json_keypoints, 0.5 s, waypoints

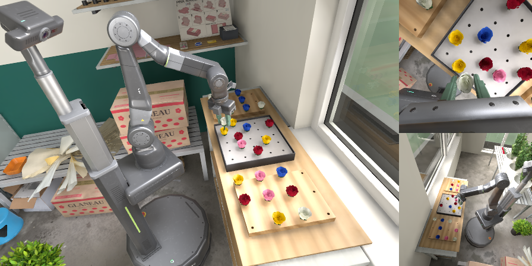R 375 -212 146, 12 3 -99, 26 -97 0, 35. Base. Camera -156 -852 751, 41 67 -62, 79 -60 -12
{"arm": {"points": [360.9, -215.7, 264.6, 368.0, -185.3, 145.5, 382.3, -238.2, 145.5]}, "base": [0.0, 0.0, 0.000]}

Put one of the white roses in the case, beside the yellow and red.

{"arm": {"points": [347.8, -242.5, 232.3, 354.6, -212.8, 113.2, 368.4, -265.0, 113.2]}, "base": [-0.2, 0.5, 0.000]}
